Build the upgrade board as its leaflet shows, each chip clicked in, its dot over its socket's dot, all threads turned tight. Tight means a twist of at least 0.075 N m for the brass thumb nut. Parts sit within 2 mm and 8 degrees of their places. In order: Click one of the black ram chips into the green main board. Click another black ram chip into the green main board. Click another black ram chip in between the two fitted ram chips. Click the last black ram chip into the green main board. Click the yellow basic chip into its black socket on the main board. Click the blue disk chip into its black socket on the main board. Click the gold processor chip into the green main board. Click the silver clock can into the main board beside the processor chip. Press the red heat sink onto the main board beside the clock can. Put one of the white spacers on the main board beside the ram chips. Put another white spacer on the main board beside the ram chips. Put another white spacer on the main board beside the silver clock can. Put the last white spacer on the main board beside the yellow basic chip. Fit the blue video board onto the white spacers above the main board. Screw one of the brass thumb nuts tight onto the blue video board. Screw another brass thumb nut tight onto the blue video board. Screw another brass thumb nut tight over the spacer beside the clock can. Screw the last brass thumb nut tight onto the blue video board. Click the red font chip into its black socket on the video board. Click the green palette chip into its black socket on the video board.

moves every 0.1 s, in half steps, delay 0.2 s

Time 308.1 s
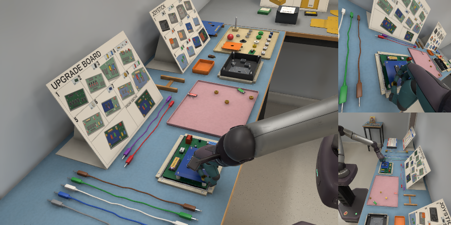C535 R519664410500600500482500598004t517533606i518559608m506545562r490543556l478542551e608576371

R502498502500468500500t500495502i500504500
R502498504500414500500t500496500
R502498504500380500500t500499500i500503500m500499503r500499502l500499501
R502500504500360500500m500499506r500498506l501497503
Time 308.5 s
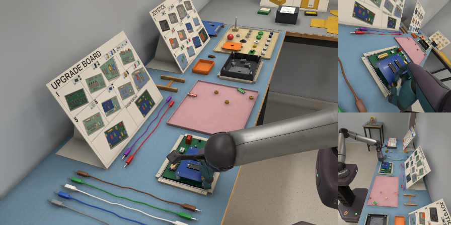C535 R519664410500600500488500599010t517529607i518563608m506545562r490543556l478542551e608576371

R500500502500358500500i499501500m500500507r500499504l500499504
R500500500500370500500m500500506r500497504l501498504
R500500500498388502500m500500505r500499505l500499506
R500498500498402502500t501500500m500499504e483442641
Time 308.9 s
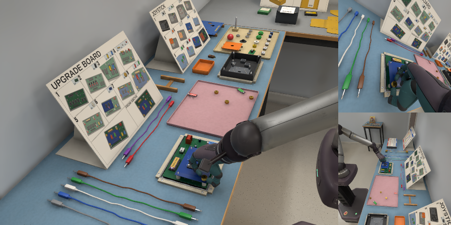C535 R519664411501600500419501559011t517529607i518565608m506545569r490541560l478540554e614560388

R500496500498420502500m500499503
R500494500500436502500m500500502r500500502
R500494500500448502500r500500501
R500494500500454502500e484486591
